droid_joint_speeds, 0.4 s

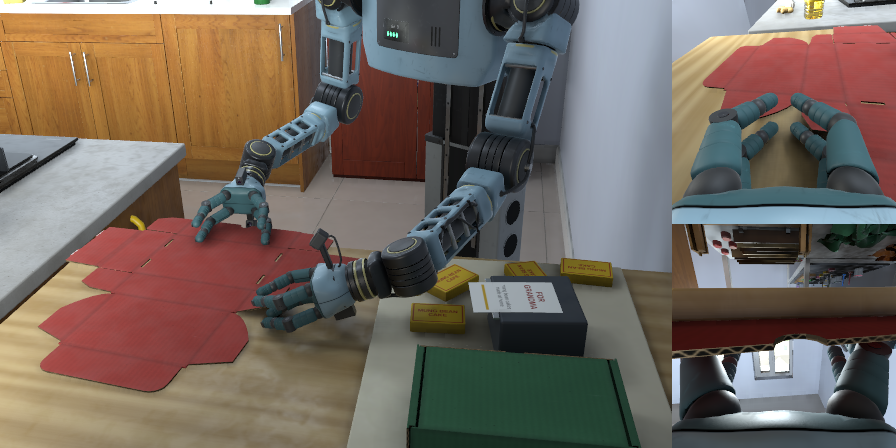R joints -13 11 -9 101 75 -26 -159, 509 -106 28, 79 57 -23, -58 81 0, 107, tips 18 -61 131, 19 62 131, -19 60 131, -19 -60 131. L joints 25 4 8 59 72 -60 -1, 637 145 31, 59 -74 -33, -79 -60 -9, 12, tips 19 14 131, 19 -14 131, -19 -14 131, -19 15 131. Torso joints 756. Base. Camera 1214 876 616, -63 -64 -44, -70 72 -3

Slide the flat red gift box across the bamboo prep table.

[-0.01, 0.01, 0.01, 0.03, -0.02, -0.01, 0.02, 0.32, -0.005, 0.045, -0.002, 0.000, -0.033, -0.003, 0.000, -0.043, -0.002, 0.000, 0.047, -0.002, -0.14, 0.16, 0.05, 0.39, -0.01, -0.20, 0.27, 0.14, 0.000, 0.118, 0.001, 0.000, -0.119, 0.001, 0.000, -0.120, 0.002, 0.000, 0.144, -0.011, 0.000, 0.000, 0.000, 0.000]
